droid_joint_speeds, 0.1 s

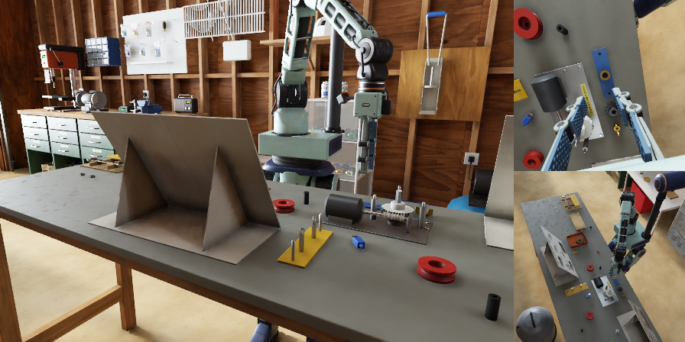R joints -28 25 22 107 -12 49 -29, 355 334 124, 1 1 -100, -100 8 -1, 50. Torso joints 366. Base. Camera 1291 471 322, -87 -43 -24, -44 90 0

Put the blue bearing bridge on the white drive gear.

[-0.06, 0.16, -0.08, 0.30, -0.13, -0.45, 0.13, 0.64, 0.000, 0.000, 0.000, 0.00]
